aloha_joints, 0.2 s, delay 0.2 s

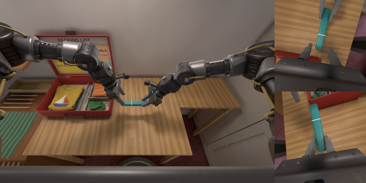R joints 90 27 -116 109 -31 -1 -103, 473 -38 140, 0 57 -82, 100 0 0, 29. L joints 98 26 -110 113 -53 3 -94, 472 85 188, 0 -34 -94, -100 0 0, 53. Torso joints 751. Base. Head 0 52. Camera 126 0 689, 62 0 -79, 0 -100 0
[1.716, 0.452, -1.912, 1.967, -0.920, 0.044, -1.637, 0.49, 1.576, 0.473, -2.024, 1.901, -0.537, -0.017, -1.789, 0.26, 0.751, 0.000, 0.000, 0.000, 0.002, 0.906]

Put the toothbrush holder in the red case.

[1.694, 0.441, -1.918, 1.951, -0.912, 0.028, -1.647, 0.49, 1.576, 0.473, -2.024, 1.900, -0.536, -0.016, -1.790, 0.18, 0.750, 0.000, 0.000, 0.000, 0.002, 0.906]
